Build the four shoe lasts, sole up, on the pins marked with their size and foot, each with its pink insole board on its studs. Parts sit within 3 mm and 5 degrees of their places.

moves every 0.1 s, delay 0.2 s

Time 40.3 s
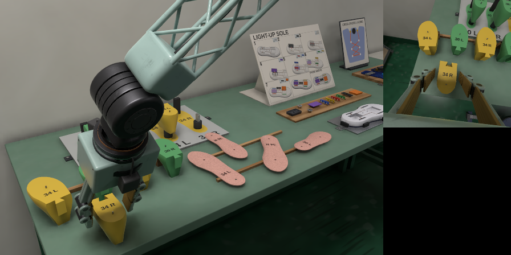C526 R453624401476590537584500555082e566477384

R500500500500500500460
R500500500500500500490
R500500500500500500490
R500500500500500500490
hold
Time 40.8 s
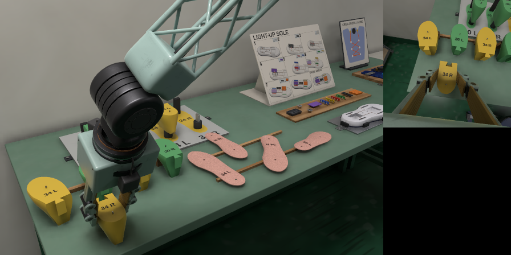C526 R453624401476590536584500555060e566477384

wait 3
R500484501
R501468503
R506456513500500499500
R510457525499499498500
R515466538499499498500
R518475546499499498500
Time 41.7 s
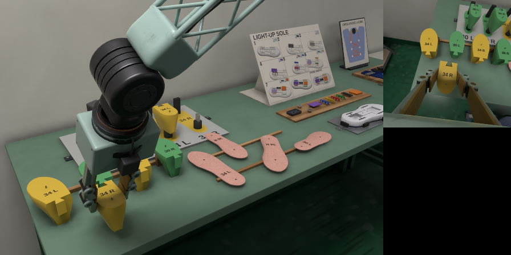C526 R454614403476590537583500555060e571471386

R519486551499500498500
R520491552499500497500
R520493551500500497500
R519494551500500498500
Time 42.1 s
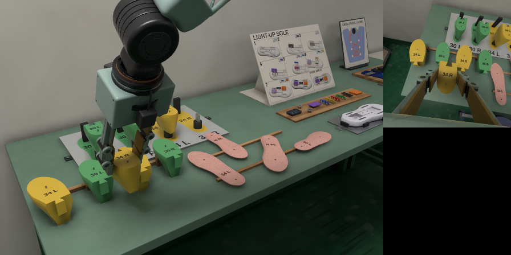C526 R461603422477591534582500557060e579461398

R520493552
R520494553500500499500
R521493551
R520493551
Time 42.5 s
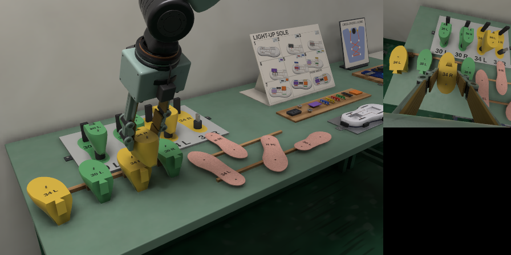C526 R470600444478592533582499557060e585456410

R520493552
R520493552500501499500
R520494551500501500500
R520494552
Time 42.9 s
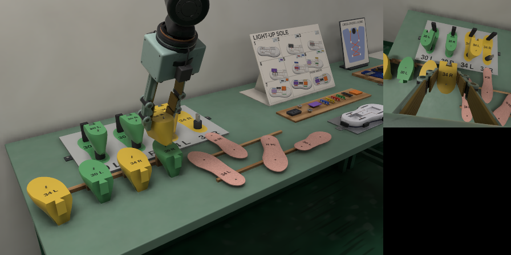C526 R479598465479592532582499558060e592451421

R520493552
R520493552501501501500
R520494551
R520493551502500501500
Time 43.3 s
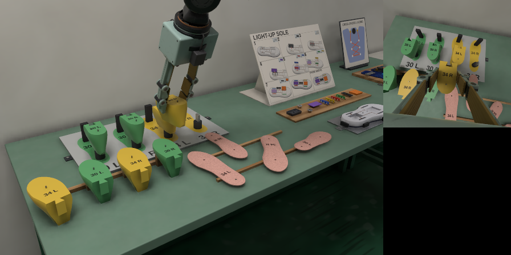C526 R488595487478593531582500557060e598449432

R520494551502501501500
R519496550502501502500
R518503547503501502500
R516510542
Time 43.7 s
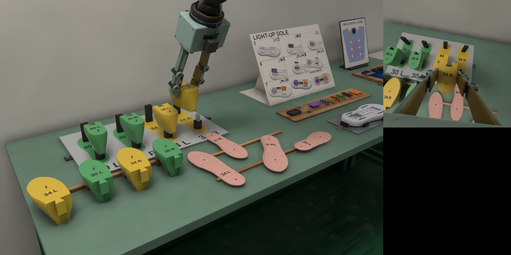C526 R497593509477592532582501557060e604447443

R512519532
R509527523502500500500
R505530512
R502526504
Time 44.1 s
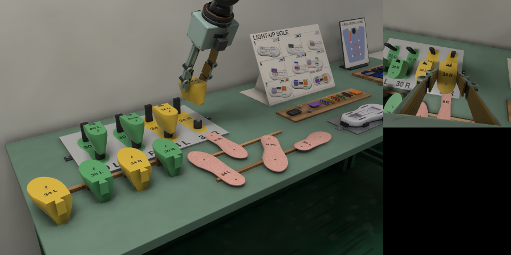C526 R504597527475591533582502557060e606449452

R500515499
hold
R501499499
hold
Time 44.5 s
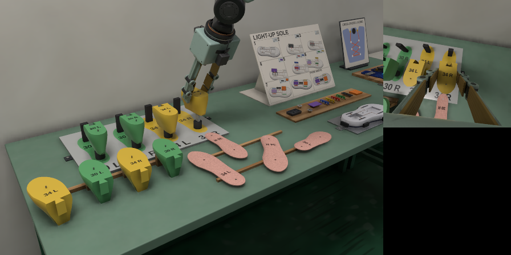C526 R505608530475590535582501557060e602453456

hold
hold
R500500499
R500502498501501500500
